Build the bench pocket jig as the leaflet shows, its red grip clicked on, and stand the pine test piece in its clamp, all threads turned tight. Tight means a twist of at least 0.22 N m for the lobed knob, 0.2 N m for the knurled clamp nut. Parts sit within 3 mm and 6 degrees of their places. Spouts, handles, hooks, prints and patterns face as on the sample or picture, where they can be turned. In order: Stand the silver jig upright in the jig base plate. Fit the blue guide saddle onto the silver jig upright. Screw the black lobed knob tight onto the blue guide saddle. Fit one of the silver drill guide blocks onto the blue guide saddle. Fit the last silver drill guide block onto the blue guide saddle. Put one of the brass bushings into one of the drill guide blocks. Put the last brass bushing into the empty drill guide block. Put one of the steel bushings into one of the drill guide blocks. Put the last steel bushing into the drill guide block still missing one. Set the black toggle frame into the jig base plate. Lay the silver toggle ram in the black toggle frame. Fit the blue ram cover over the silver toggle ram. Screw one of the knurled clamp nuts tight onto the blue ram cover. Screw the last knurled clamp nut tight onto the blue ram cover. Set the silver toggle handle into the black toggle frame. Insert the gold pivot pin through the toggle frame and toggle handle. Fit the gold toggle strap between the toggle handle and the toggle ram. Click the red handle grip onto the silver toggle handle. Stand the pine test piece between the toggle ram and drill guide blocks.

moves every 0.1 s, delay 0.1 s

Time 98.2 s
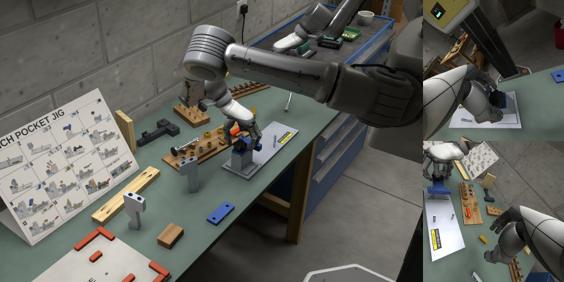C536 R562685615500600500400500498052t513517634i525585636m507585635r489544571e656584639 L520708537500600500404500528054t513484634i525414635m507414635r489456572e498604481

L500487498
L500484499
L501484499
L501490499
L501496498
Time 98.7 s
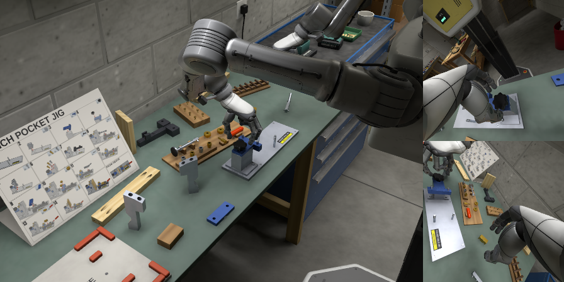C536 R562685615500600500400500498052t513517634i525585636m507585635r489544571e656584639 L520702536500600500404500528054t513484634i525414635m507414635r489456572e498600480

hold
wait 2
Re502509503
Re507517505
Re509521506
Re509522506
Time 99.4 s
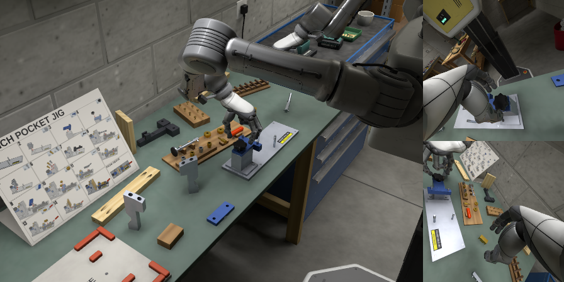C536 R562685614500600500400500498052t513517634i525585636m507585635r489544571e658587640 L520702536500600500404500528054t513484634i525414635m507414635r489456572e498600480

Re509523506 L500499499
Re508523505
Re506523504
Re506523504
Re507525504
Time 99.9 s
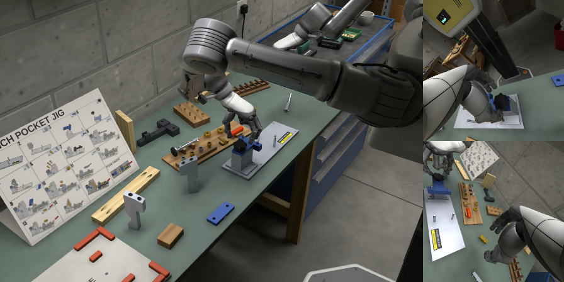C536 R562685615500600500400500498052t513517634i525585636m507585635r489544571e664599643 L520702536500600500404500528054t513484634i525414635m507414635r489456572e498600480

Re506525503
Re504525502
Re504526502
R500499498e504527502
Re503528501
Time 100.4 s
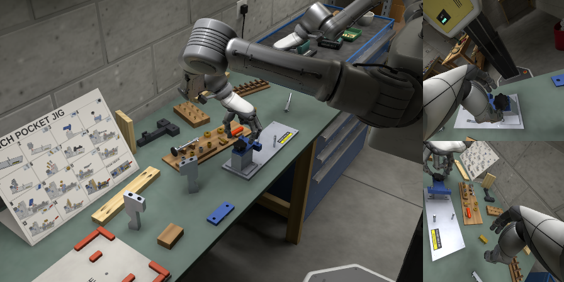C536 R562685615500600500400500498052t513517634i525585636m507585635r489544571e668611644 L520702536500600500404500528054t513484634i525414635m507414635r489456572e498600480

R499499502500498500500e503523501 L496498495500498500500t501497500i500504500m500503500
R498499509500495500500e500507500 L489496489500494500500t501493500i500507500m500507500
R495499519501491500500e496494500 L478492480500487500500t502491500i500505500m500509500
R492499529501486500500e492488501 L466489470501480500500t501496500i500505500m500504500e491499455
R490499535500484500500 L456488462501474500500t501496500i500504500m500504500e491502441
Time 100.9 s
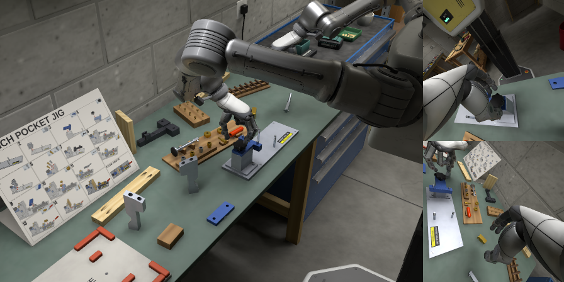C536 R561685619500600500400500491052t513517634i525585636m507585635r489544571e670617644 L516700533500600500402500519042t514478634i525420635m507421635r489456572e496599473

R489498536500484500500 L452488459500472500500t500496499m500502500r500500499e495502440
R491498530501486500500 L451489458500471500500t501484496i499508498m500508498r500500497e499501446
R495498521500489500500 L451491459500471500500t500499500i500501500m500501500r500501500e502505447
R499499511500494500500 L451494458500471500500t500491498i500506499m500505499r500500499e504510449
R500499503 L451496458500471500500t499508502i501497501m500497501r500500502
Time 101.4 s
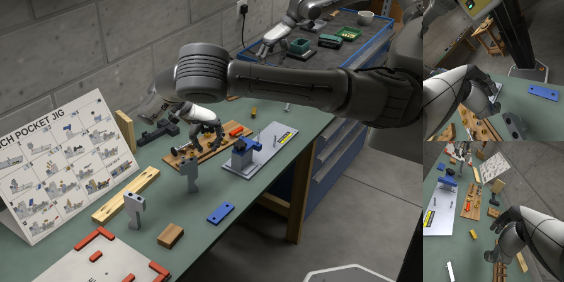C536 R556685636500600500406500466052t513517634i525585636m507585635r489544571e665614645 L491694513500600500405500469023t516467632i525427634m507428634r489457570e495599442

L451498458500471500500m500497501
R501499499 L451499458500471500500r500500501
L451501458500471500500
L451503459500472501500
L453505461499473501500
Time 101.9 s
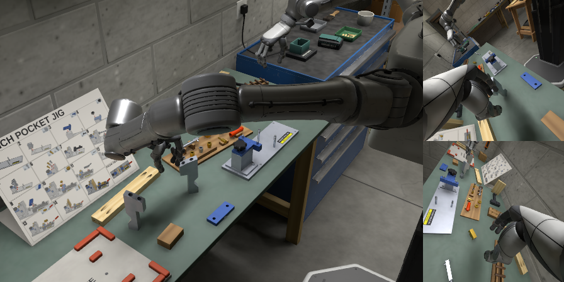C536 R556685637500600500407500464052t513517634i525585636m507585635r489544571e664614645 L464694491501600501434501425033t514474634i526425635m507425635r489457571e499603422

L457506464499475501500e501511492
L466505472500480501500e501507496
L477503481500486501500
L488501490500492501500
hold
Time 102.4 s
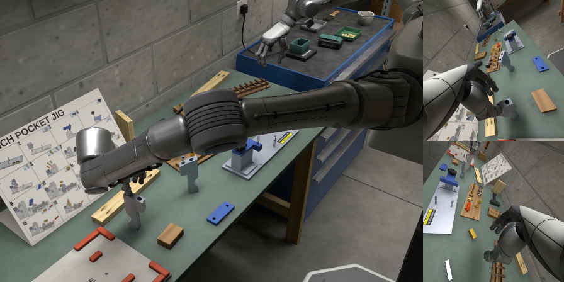C536 R556685637500600500407500464052t513517634i525585636m507585635r489544571e664614645 L444696474501600501469501405034t514475634i526425635m507425635r489457571e500607416

hold
L501499501
hold
L502501500
L502506501499500501500
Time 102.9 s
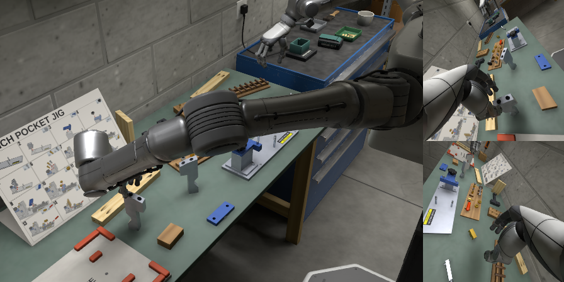C536 R556685637500600500407500464052t513517634i525585636m507585635r489544571e664614645 L443697473500600500472500404034t514475634i526425635m507425635r489457571e500608415

L502511502
L502516502
L502518501
L502517500
L501513500
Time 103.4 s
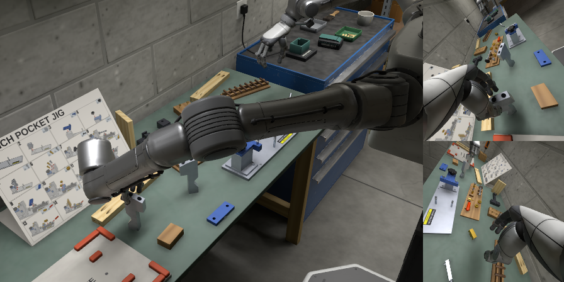C536 R556685637500600500407500464052t513517634i525585636m507585635r489544571e664614645 L443705474500600499471499404034t514475634i526425635m507425635r489457571e499611417

L501507499
hold
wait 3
L502499500
L502498501
L502498501
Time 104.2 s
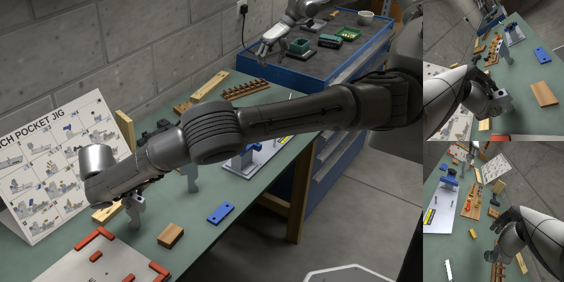C536 R556685637500600500407500464052t513517634i525585636m507585635r489544571e664614645 L443707473500600499472499404034t514475634i526425635m507425635r489457571e499614417

hold
hold
Lt500499500i500501500
L501499499500499500500t501495500i500504500m500504500
L501499498t501494500i500505500m500505500
Lt501495500i500505500m500505500
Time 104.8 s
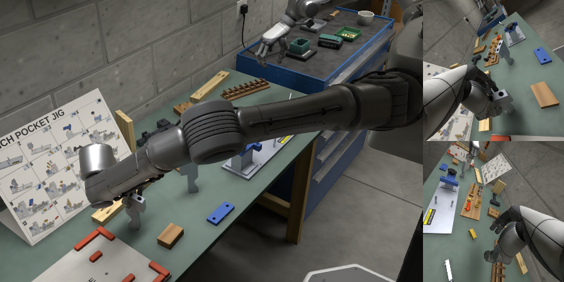C536 R556685637500600500407500464052t513517634i525585636m507585635r489544571e664614645 L443707474500600499472499404031t515473634i526426635m507425635r489457571e499613417

Lt501496500i500505500m500505500
Lt501496500i500505500m500505500
Lt501496500i500505500m500505500
Lt500501500i500501500m500502500
Lt501493498i499503499m500503499r500500499
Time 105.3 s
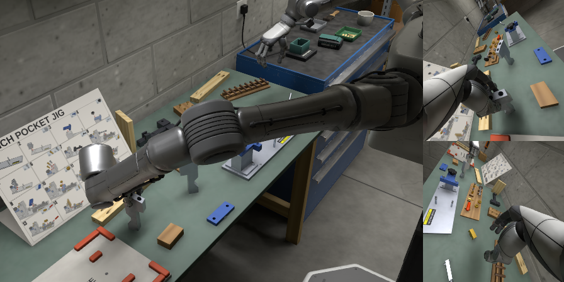C536 R556685637500600500407500464052t513517634i525585636m507585635r489544571e664614645 L443707473500600499472499404018t516467635i526434636m507433636r489457571e499613417

Lt501485495i498506497m500506497r500500497
L501498499t502479493i498509497m500508496r500500497
L501492499t502481494r500500497
L501485500t501481494i499510497m499509496r500500497
L502481500t501482494r500500497
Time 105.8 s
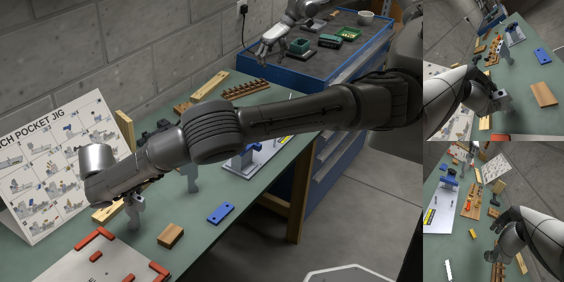C536 R556685637500600500407500464052t513517634i525585636m507585635r489544571e664614645 L443706473500600499472499404015t516465634i525434635m507434635r489457568e499613417

L502481500t501482494r500500497
L502488500500500499500t501482494r500499497
Lt501482494r500499497
L501498500t501482494r500499497
Lt501482494r500499498
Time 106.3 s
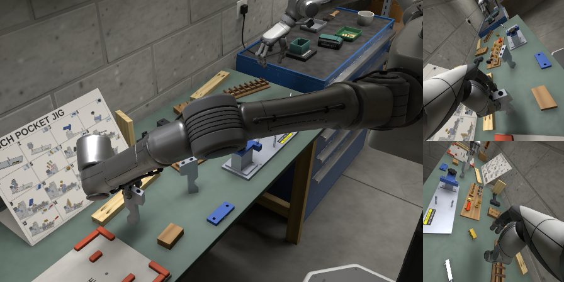C536 R556685637500600500407500464052t513517634i525585636m507585635r489544571e664614645 L443700473501600499472500404015t516465634i526434635m506434635r489456563e500610416

L503497501t501482494
L507492505500503500500t501482494r500498499
L512484510500507500500t501482494
L520473519500513500500t501482494
L528463527500518500500t501482494
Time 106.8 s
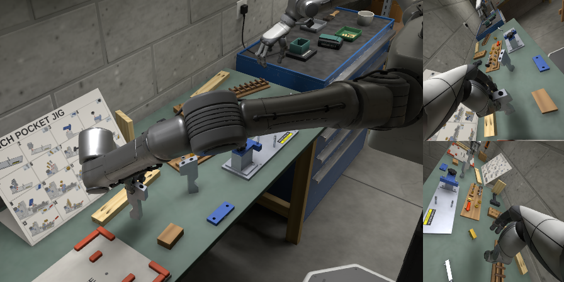C536 R556685637500600500407500464052t513517634i525585636m507585635r489544571e664614645 L446697476501600499466500406015t516465634i526434635m506434635r489453560e500608416

L534457533500521500500t501482494
L537456535500522500500t501482494e498475518
L539460537500524499500t501482494e497478523
L541464540500526499500t501482494e495482528
L543471542500528499500t500482494e493487534
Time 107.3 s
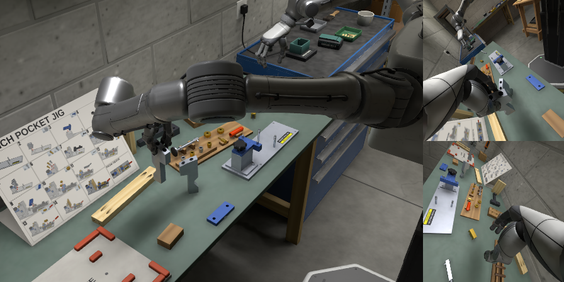C536 R556685637500600500407500464052t513517634i525585636m507585635r489544571e664614645 L462678492500600499436499423015t516465634i526434635m506434635r489453560e500595421

L545477544500529499500t500482494e493488539
L547484545500530499500t500482494e492492545
L548488546500530499500t500482494e493494550
L548493546500531499500t500482494e494498555
L548496546500530499500t500482494e497499559
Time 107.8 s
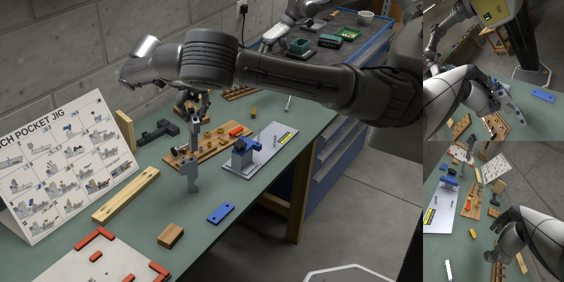C536 R556685637500600500407500464052t513517634i525585636m507585635r489544571e664614645 L487668517500600499404500471015t516465634i526434635m506434635r489453560e498588440

L547498546500530499500t500482494
L547498545500530499500t500482494
L547500545501530499500t500482494
L547503544501530499500t500482494
L546511543500529499500t500482494e518510569
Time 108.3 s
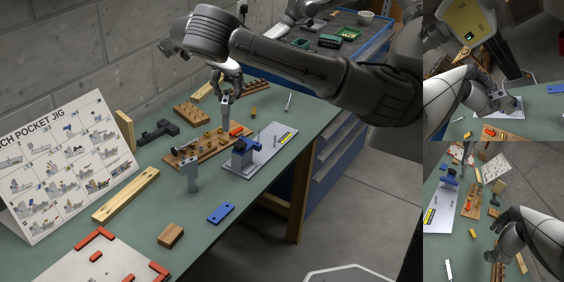C536 R556685637500600500407500464052t513517634i525585636m507585635r489544571e664614645 L511668542501600499404501527015t516465634i526434635m506434635r489453560e499588471

L542521539500527500500t500482494
L531537529501520500500t500482494
L519550517501512500500t500482494
L507553505501505500500t500482494
L501548498t499482494
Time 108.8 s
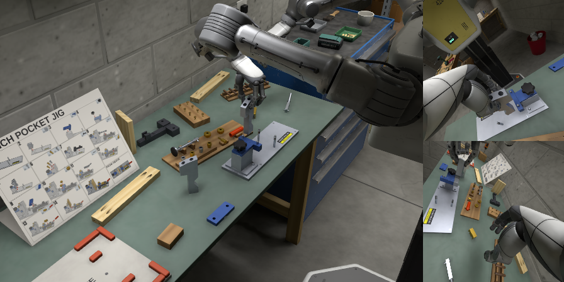C536 R556685637500600500407500464052t513517634i525585636m507585635r489544571e664614645 L528686559501600498420502560015t516465634i526434635m506434635r489453560e507599500

L498534494t499482494
L497521493t499482494
L498509495t499482494
Lt499482494
Lt499482494
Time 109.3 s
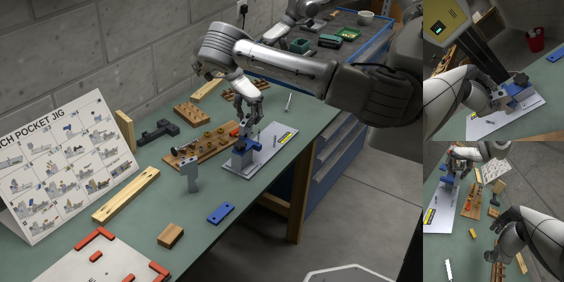C536 R556685637500600500407500464052t513517634i525585636m507585635r489544571e664614645 L527700557501600499420501560015t516465634i526434635m506434635r489453560e506610502

Lt499482494
Lt499482494
L500498498t499482494
L500498497t499482494
L499498497t499482494
Lt499482494
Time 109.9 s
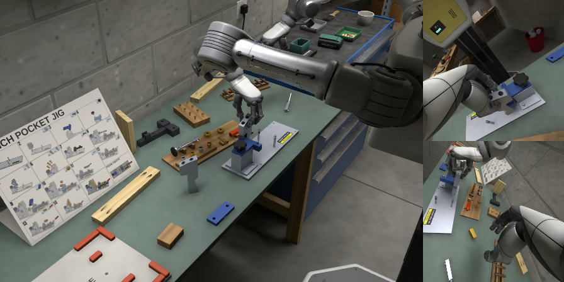C536 R556685637500600500407500464052t513517634i525585636m507585635r489544571e664614645 L527700557501600499420501560015t516465634i526434635m506434635r489453560e506610501

Lt499482494
Lt499482494
Lt499482494
L501499497t499482494
L502499497t498482494
L502501497t498482494
L501503497500501501500t498482494
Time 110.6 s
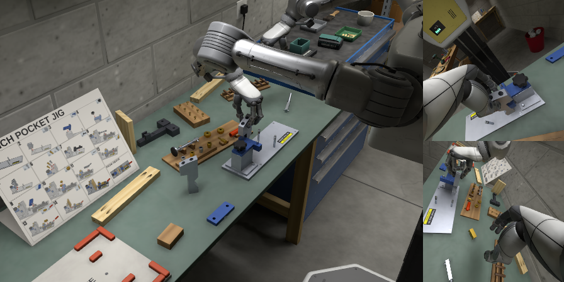C536 R556685637500600500407500464052t513517634i525585636m507585635r489544571e664614645 L527700556501600499420501560015t516465634i526434635m506434635r489453560e506610501

L501505498t498482494
L501505499500500500500t498482494
L501506499t498482494
L500505498t498482494
L500504498t498482494
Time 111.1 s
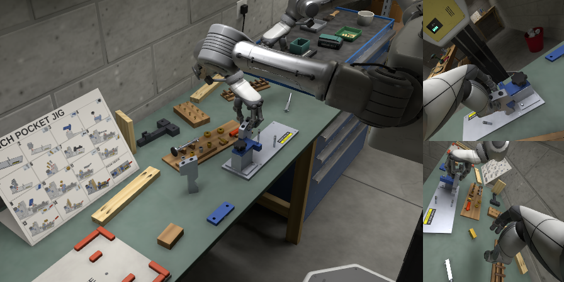C536 R556685637500600500407500464052t513517634i525585636m507585635r489544571e664614645 L527703556500600499420501560015t516465634i526434635m506434635r489453560e506612502

Lt498482494
Lt498482494
Lt498482494
Lt498482494
Lt499490497i499505498m500505498
Lt500499500i500501500m500501500
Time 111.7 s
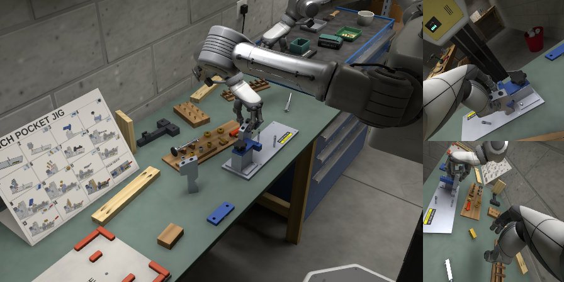C536 R556685637500600500407500464052t513517634i525585636m507585635r489544571e664614645 L527704556500600499420501560015t516465634i526434635m506434635r489453560e506613502

Lt500501500i500499500m500499500
hold
Lt500500499i500499500m500499500
Lt500501500i500499500m500499500
Lt499504500i500495500m500495500
Lt499507500i500492500m500492500r500502505
Lm500494500
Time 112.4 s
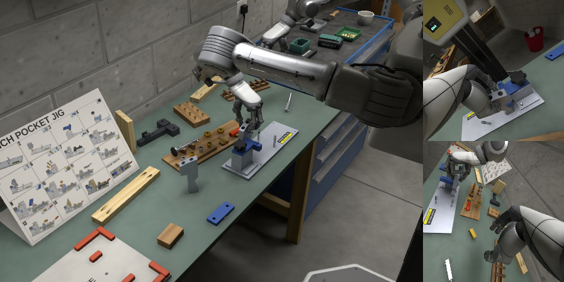C536 R556685637500600500407500464052t513517634i525585636m507585635r489544571e664614645 L527704556500600499420501560022t515468634i526431635m506431635r489453560e506613502

Lr500501506
Lr500501506
Lr500501505
hold
Lr500501502
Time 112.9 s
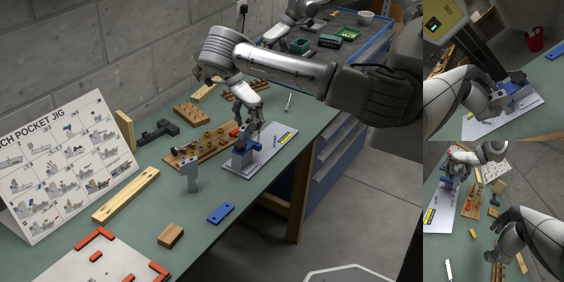C536 R556685637500600500407500464052t513517634i525585636m507585635r489544571e664614645 L527704556500600499420501560034t515474634i526424636m506425635r489456570e506613502

L501496498
L501489499
L500482498e502487502
L498476497500501500500e501485499
L494478493500503500500e499487495
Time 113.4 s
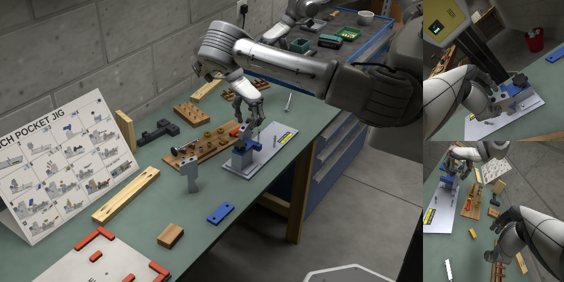C536 R556685637500600500407500464052t513517634i525585636m507585635r489544571e664614645 L527699556500600499420501560034t515474634i526424636m506425635r489457572e506609501

L488486486500505500500
L480494478500508500500
L471499470500512500500
L466500465500515500500
L463500462500516500500
